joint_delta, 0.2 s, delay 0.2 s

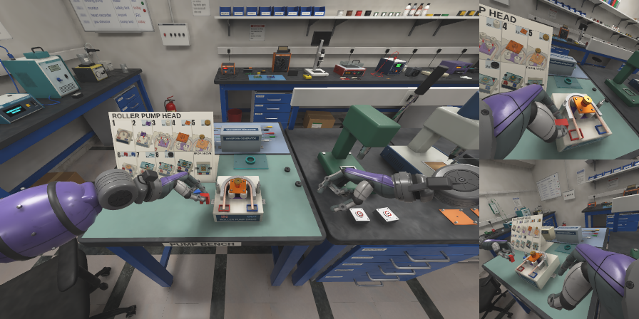R joints 4 81 0 115 122 -40 0, 387 -237 185, -19 68 -71, 96 27 0, 26, tips 15 18 124, 15 75 125, 6 44 74, -10 40 66. L joints 54 65 -57 119 66 -35 68, 437 117 129, -11 -73 -67, -99 0 17, 3, tips 15 -35 124, 16 -61 125, 6 -45 63, -10 -42 56. Torso joints 495. Base. Head 0 41. Camera 134 0 546, 75 0 -66, 0 -100 0

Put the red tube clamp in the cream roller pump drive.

R499500500501500501501500t500500500i500500500m500500500r500500500 L508399502513388407616497t501489497i502510497m500500500r500500500 B500500500
